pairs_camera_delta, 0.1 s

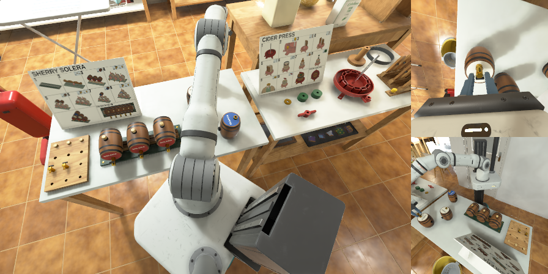R 22 -416 993, -17 57 80, 55 73 -41, 24. Base. Head -55 61. Camera 833, 0 -49 -87

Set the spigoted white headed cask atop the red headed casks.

position x=-6 y=+2 z=-3 rotation rx=+2.3 ry=+3.8 rz=-1.5 grip=+40 | base forward=+0 left=+0 turn_left=+0.0
